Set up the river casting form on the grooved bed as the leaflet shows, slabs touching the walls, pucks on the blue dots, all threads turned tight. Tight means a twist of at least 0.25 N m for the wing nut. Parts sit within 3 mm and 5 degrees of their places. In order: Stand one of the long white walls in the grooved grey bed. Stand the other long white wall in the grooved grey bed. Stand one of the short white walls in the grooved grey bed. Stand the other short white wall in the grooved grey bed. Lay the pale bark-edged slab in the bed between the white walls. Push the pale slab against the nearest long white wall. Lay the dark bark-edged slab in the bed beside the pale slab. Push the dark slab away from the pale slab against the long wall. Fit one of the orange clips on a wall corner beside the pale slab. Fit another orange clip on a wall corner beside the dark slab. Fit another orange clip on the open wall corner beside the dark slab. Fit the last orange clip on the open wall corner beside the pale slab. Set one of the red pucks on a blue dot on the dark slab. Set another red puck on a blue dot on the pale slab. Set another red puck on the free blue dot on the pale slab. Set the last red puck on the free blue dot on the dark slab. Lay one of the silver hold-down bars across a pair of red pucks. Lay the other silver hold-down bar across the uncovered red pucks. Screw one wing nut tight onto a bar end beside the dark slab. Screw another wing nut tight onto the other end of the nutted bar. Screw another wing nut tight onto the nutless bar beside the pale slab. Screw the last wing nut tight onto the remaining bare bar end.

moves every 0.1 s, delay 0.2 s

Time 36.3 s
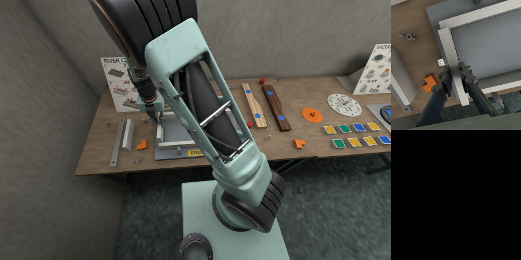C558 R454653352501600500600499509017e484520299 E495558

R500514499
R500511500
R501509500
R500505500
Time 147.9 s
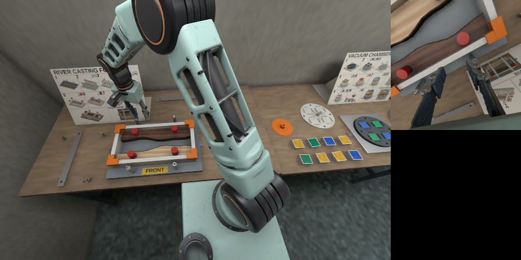C558 R437641363499600500404499526050e494524315 E495558

R540508545501527500500
R541508546501526500500
R541507546501527500500
R539508545500527500500
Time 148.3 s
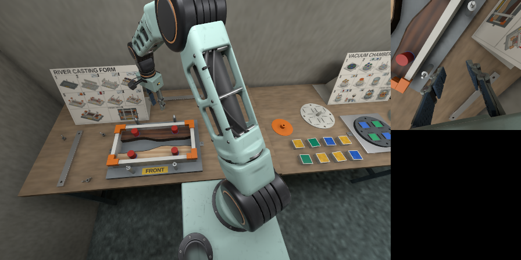C558 R454644383500600500422499562050e499529323 E495558

R539508545500526500500
R540507546501526500500
R540507545501526500500
R537507542501525500500
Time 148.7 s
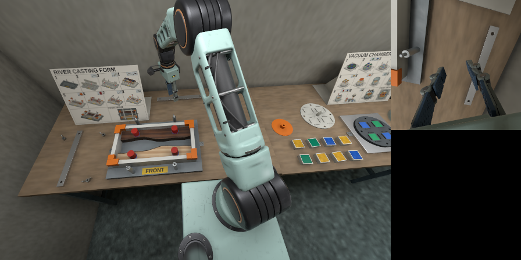C558 R472647403499600500452500588050e504539333 E495558

R530506534500520500500
R522504525500515499500
R512502514501509499500
R504501505
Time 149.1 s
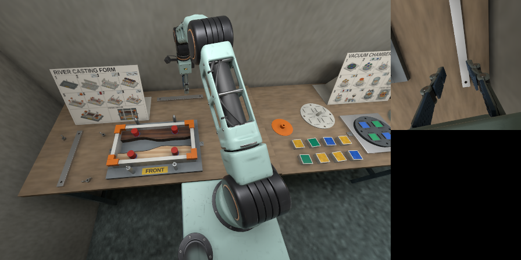C558 R486650420499600500485500599050e508551341 E495558

R501500501501500500500
R500500500
hold
R496503500
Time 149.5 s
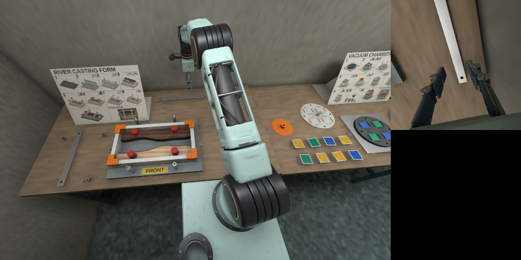C558 R489650422500600501490499600050e509551342 E495558

R490509499
R481518498
R473527498
R472531499
